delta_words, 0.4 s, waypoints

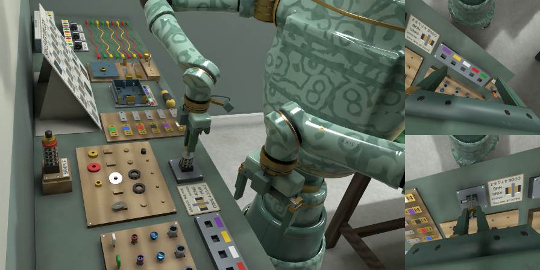R 55 600 825, -1 100 1, 36 1 -93, 17. L 203 543 547, 0 100 0, 69 0 -72, 110. Base. Camera 688, 8 56 82, 99 -15 0

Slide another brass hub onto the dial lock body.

R down 21 tipaway 0 close 17 L right 0 B500500500
